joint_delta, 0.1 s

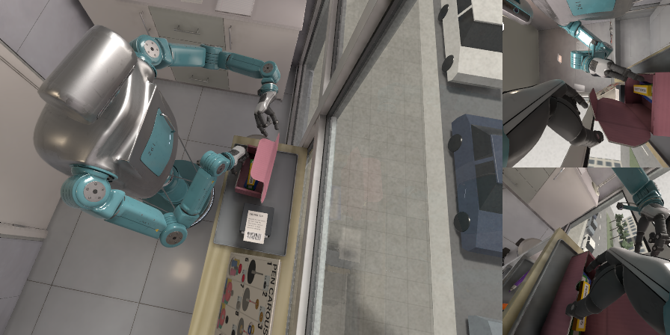R joints 42 12 -53 113 29 -82 -12, 434 27 79, 29 -10 -95, 32 95 0, 51, tips 16 1 124, 15 92 125, 6 43 73. L joints 43 41 -28 89 124 -66 -118, 524 142 199, 54 -68 -50, 51 74 -44, 36, tips 15 -10 124, 15 -80 125, 6 -44 74. Torso joints 331. Base. Camera 513 -334 1082, -4 33 -94, 98 18 3

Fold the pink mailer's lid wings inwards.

R514503510509529490487494t499505500i500493500m500500501 L552479483411506408461496t500497501i500501500m500500500 B500500500
